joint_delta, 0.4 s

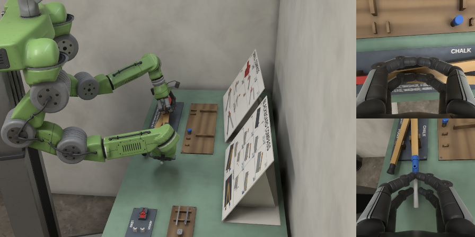R joints 1 -44 92 47 81 -114 54, 423 -31 53, 2 68 -73, 97 -18 -15, 0, tips 18 -6 146, 18 7 145, -18 11 146, -18 -11 147. L joints 21 -33 92 43 46 -107 82, 504 305 45, 28 -12 -95, -37 -93 0, 0, tips 18 8 130, 18 -4 130, -18 -6 129, -18 7 129. Torso joints 680. Base. Camera 292 -1435 1035, 12 85 -51, 99 -16 -4

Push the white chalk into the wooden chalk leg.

R463517490496481533512501t500502500i500498499m500495498r500505498 L501500498500500503498500t500498500i500503499m500501500r500499500 B500500500
